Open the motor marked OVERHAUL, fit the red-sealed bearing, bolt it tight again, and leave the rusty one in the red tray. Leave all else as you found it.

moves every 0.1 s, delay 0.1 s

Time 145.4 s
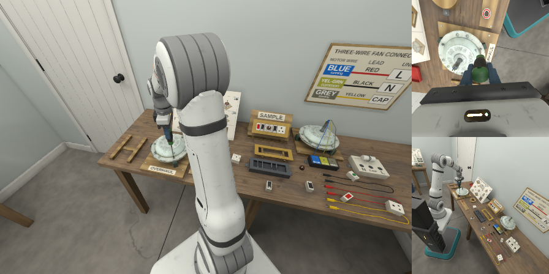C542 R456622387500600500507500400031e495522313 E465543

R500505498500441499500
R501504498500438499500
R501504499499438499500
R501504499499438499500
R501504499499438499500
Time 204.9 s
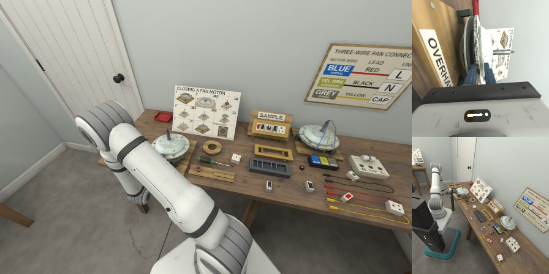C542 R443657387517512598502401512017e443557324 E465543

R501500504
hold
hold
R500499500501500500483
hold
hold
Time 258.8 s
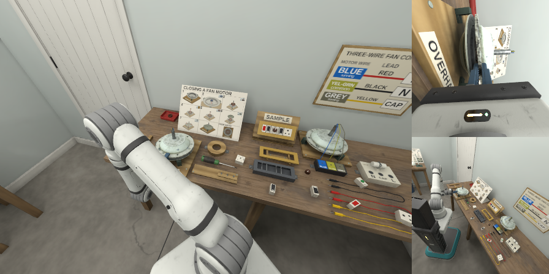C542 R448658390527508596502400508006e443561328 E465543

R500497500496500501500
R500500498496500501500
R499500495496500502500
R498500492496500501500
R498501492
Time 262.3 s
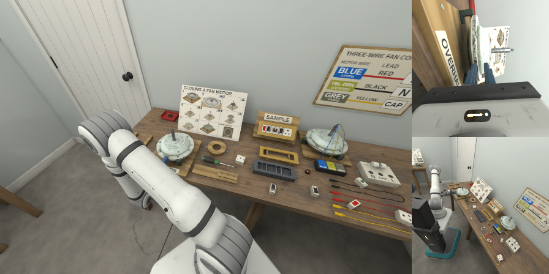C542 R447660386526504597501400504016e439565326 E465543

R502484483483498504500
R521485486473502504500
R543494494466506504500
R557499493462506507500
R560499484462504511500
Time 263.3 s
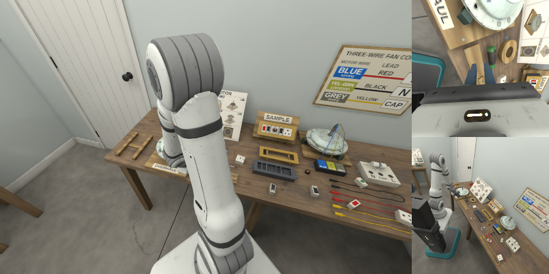C542 R489655374524584548539447575016e494521312 E465543

R551509491491541509500
R544509489492542510500
R538508489492541512500
R531507491494540515500
R526506494496540516500
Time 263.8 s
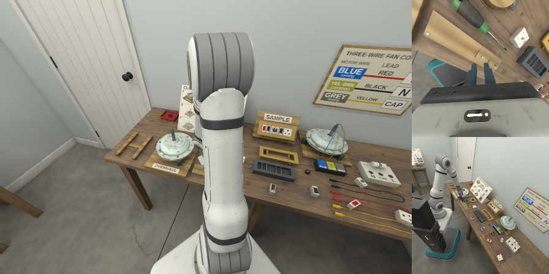C542 R513659370528595515586468540016e507522317 E465543

R523506499499539516500
R519508504501535516500
R512515504501523511500
R505521503501510504500
R501516501500503501500
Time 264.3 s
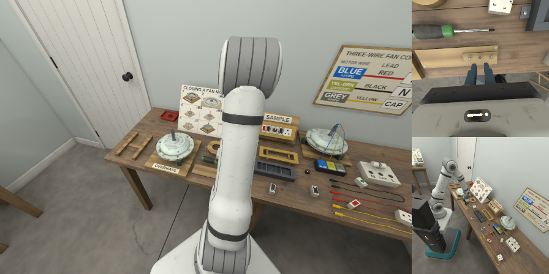C542 R526664369501600499597499475016e519525324 E465543

hold
hold
hold
hold
hold
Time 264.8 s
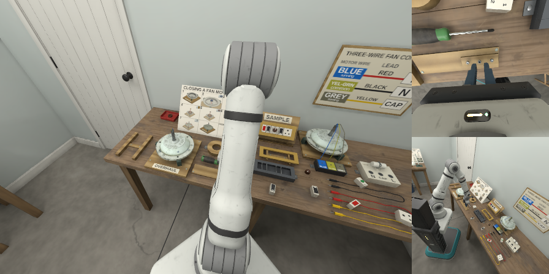C542 R526668370500600499596500472016e520527327 E465543

hold
R500501500
hold
hold
hold
R499506499
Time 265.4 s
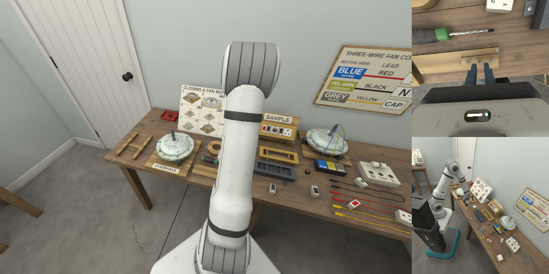C542 R526668370500600499596500472016e520527328 E465543

R498513498501499500500
R498514498
R499511499
R500506500
hold
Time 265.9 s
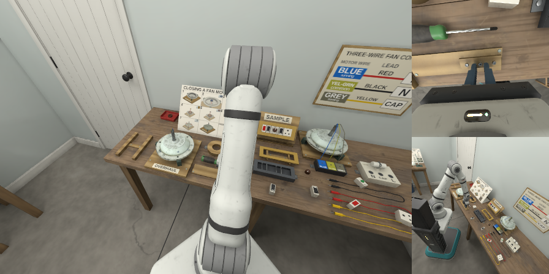C542 R526674369500600500596500473016e521529332 E465543

hold
R500500500500500500484
R500500500
hold
hold
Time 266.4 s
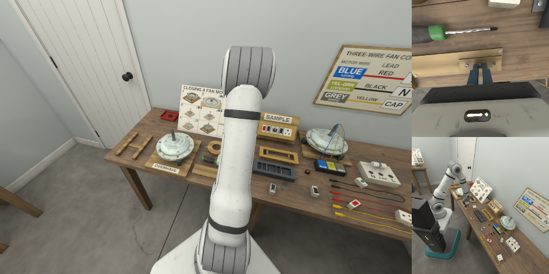C542 R526674369500600500596500473008e521530333 E465543

hold
R500498500
R500496500
hold
hold
hold
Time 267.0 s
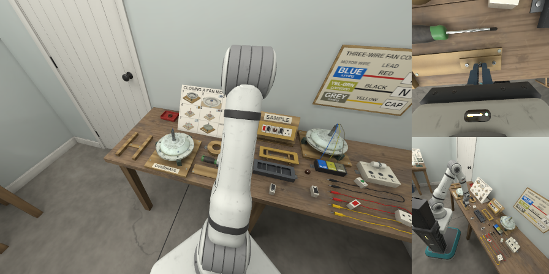C542 R526673369500600500596500473008e521529332 E465543

R496486501
R489473504500498500500
R472471509500492500500
R456478515500487500500
R446482518500485500500
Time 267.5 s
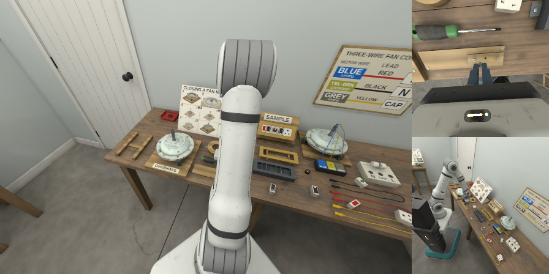C542 R522666370500600500597500475008e516525325 E465543

R444483518500484501500
R444484518500484501500
R443485519500484501500
R442488519500484501500
R443492518500485501500
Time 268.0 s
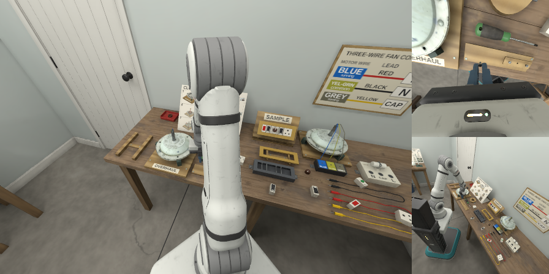C542 R491656379501600500600499506008e503524322 E465543

R444497518500487501500
R447500517500489501500
R461506513500492501500
R478510508500495500500
R492508503
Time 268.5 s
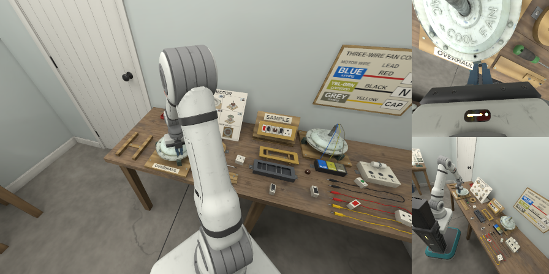C542 R464654387500600500596500528008e491529328 E465543

R498503501
hold
R500500500
hold
R500502500
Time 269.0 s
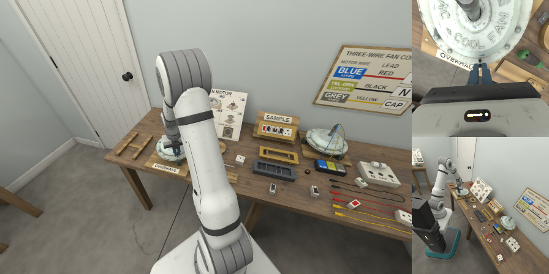C542 R461656388500600500596499530008e489531330 E465543

R501505499500500501500
R501506499
R500506499
R500505500
R500505500
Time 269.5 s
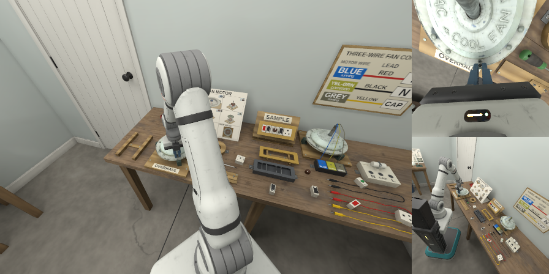C542 R461659388500600500596500530008e489531331 E465543

R500505500
R500506500
R500506500
R500506500
R499504499
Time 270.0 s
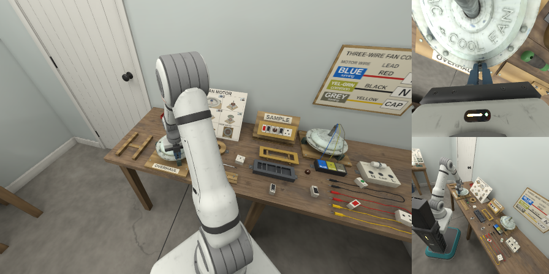C542 R461662388500600500596500530008e488533333 E465543

R500500500
hold
hold
hold
hold
hold
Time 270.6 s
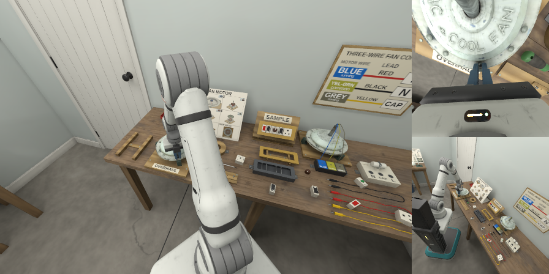C542 R461662388500600500596500530008e488533333 E465543

R500500500499500500510
hold
hold
hold
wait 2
R505485498
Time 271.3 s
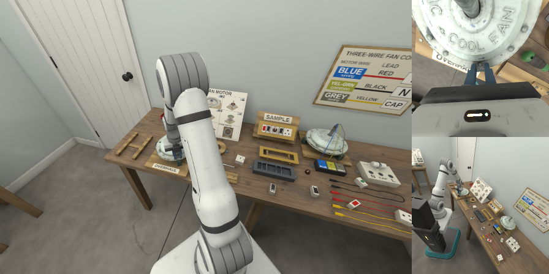C542 R461662388500600500596500530018e488533333 E465543

R513473495500501500500
R533477489500505500500
R551492484500509500500
R560503481500511500500
R562507480500513500500
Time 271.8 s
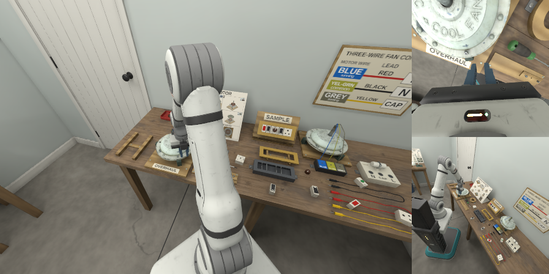C542 R471654385500600500597501525018e496527326 E465543

R562511480500514499500
R561514481500515499500
R560517480500516499500
R560517480500516499500
R560517481500516499500
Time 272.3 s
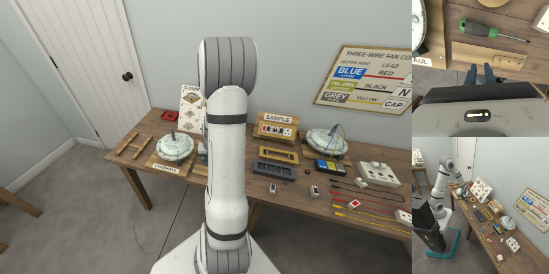C542 R507660375499600500600501497018e510524323 E465543

R556516482500515499500
R545513486500512500500
R531509490500508500500
R516505495499504499500
hold
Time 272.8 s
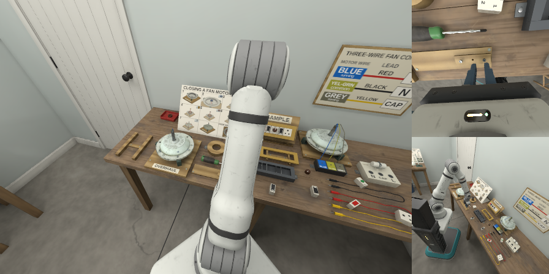C542 R532668367498600501597502474018e524526325 E465543

R501500501500501499500
R500500500
hold
R500501500
R500507500
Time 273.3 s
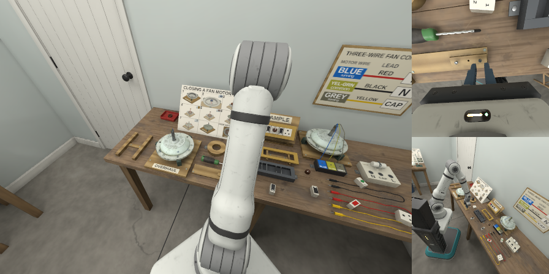C542 R534668367500600500596500472018e524526326 E465543

R500513500500499500500
R500515500
R500512500
R500506500
R500502500
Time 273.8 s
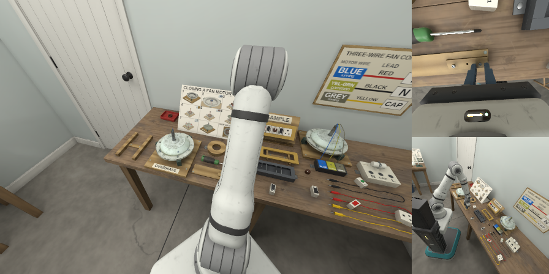C542 R534673367500600500596500473018e526529331 E465543

hold
R500500500500500500482
hold
hold
hold
R500499500
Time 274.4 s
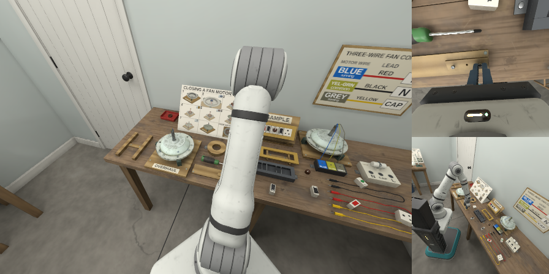C542 R534674367500600500596500473008e526530332 E465543

R500498500
R500496500
hold
hold
hold
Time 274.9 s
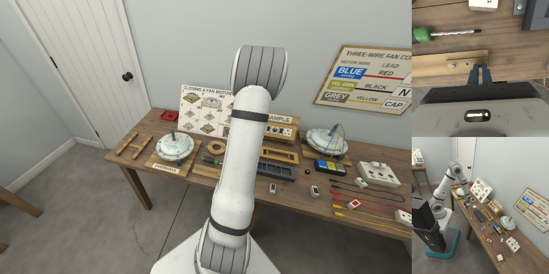C542 R534673367500600500596500473008e525529331 E465543

R495487501500506500500
R487475502500511500500
R468474504500513500500
R451483507500512500500
R442489509499511500500
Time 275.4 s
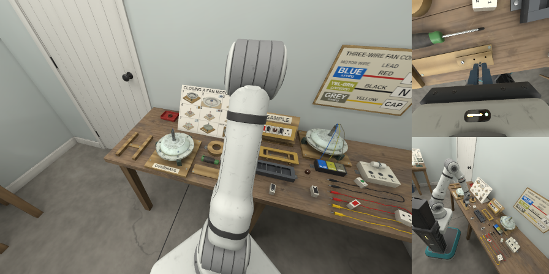C542 R527666368500600500592500461008e520525324 E465543

R440490509500511501500
R440490510500511501500
R439491510500511501500
R439491510500511502500
R439491509500511502500
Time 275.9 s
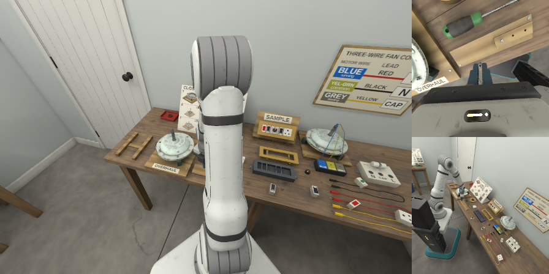C542 R499660372501600500583499445008e505524321 E465543

R439490509500511501500
R439491510500511501500
R440492512500512501500
R440493514500513501500
R441495518500515501500
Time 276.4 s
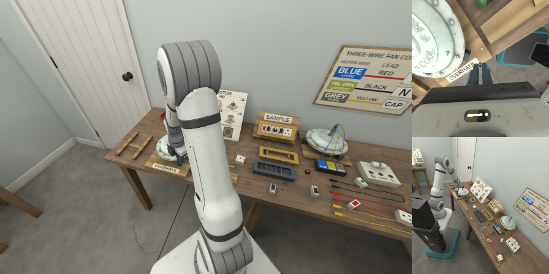C542 R464655376501600500569500427008e491526322 E465543

R442498522500518501500
R444499527500520501500
R448500532500522501500
R461500542500527501500
R476501552500532501500
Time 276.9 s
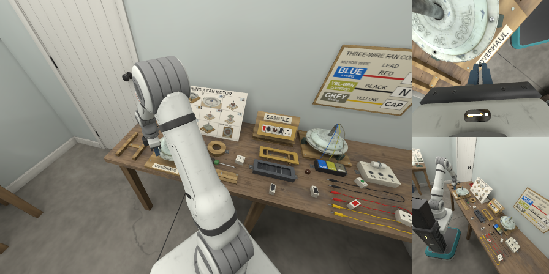C542 R434653388501600500541500409008e477536330 E465543

R492501557500534501500
R503501555500532501500
R507505541501525500500
R505510524501518500500
R502508510501509500500
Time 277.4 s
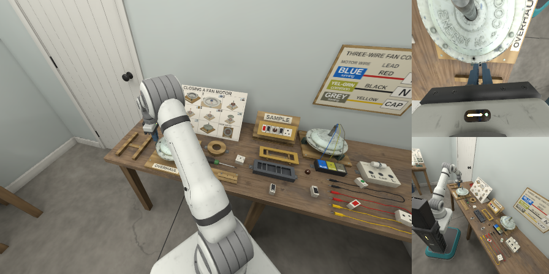C542 R428654414500600499486499401008e472550345 E465543

R501503503
hold
R500500499500500500500
hold
R501502500
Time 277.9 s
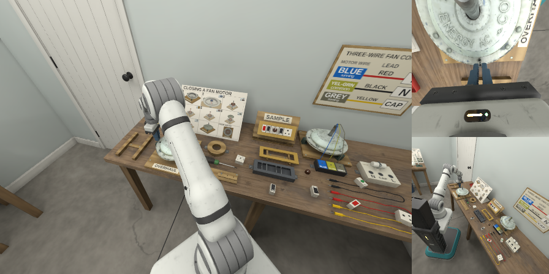C542 R429657416500600500478500402008e472552347 E465543

R500504500
R500506499500501500500
R500506499
R501505500
R501505500
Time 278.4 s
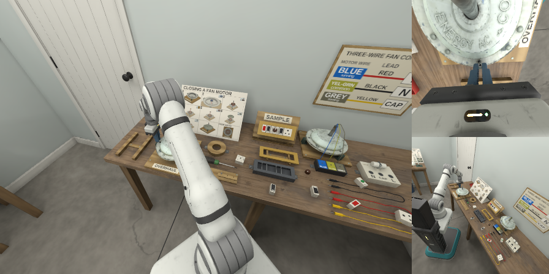C542 R429659416500600500477500403008e472553348 E465543

R500506500
R500506500
R500500500
hold
hold
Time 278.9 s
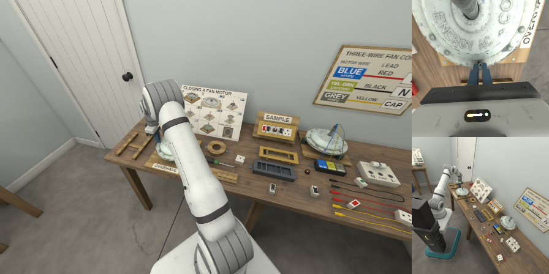C542 R429660417500600500477500403008e471554349 E465543

hold
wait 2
R500498499
R500497499
hold
hold
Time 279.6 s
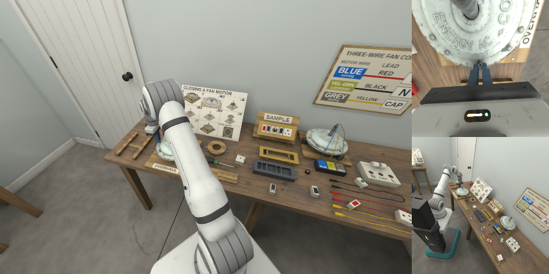C542 R429660416500600500477500403008e472554348 E465543

hold
R500501500
R500503500
R500505500
R500506500
R500500500
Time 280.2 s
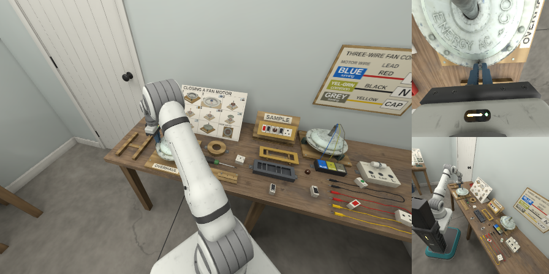C542 R429660416500600500477500403008e471554348 E465543

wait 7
R500501500
hold
hold
hold
hold
R501502500
R500502499
R500501499
R499501500
